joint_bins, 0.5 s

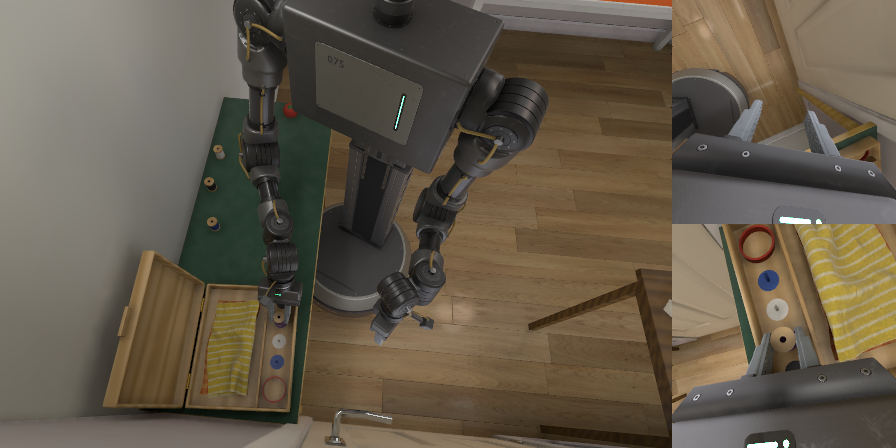R joints 13 5 -47 87 6 -62 22, 508 -15 57, 51 19 -84, 36 -93 1, 30. L joints -2 -6 11 114 -47 -103 113, 405 258 108, 18 11 -98, 97 -18 16, 60. Torso joints 906. Base. Camera 639 200 1155, -38 -18 -91, -49 87 3

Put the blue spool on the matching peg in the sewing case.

128 127 128 121 128 135 128 104 128 128 128 128 128 128 128 138 128 128 128 128
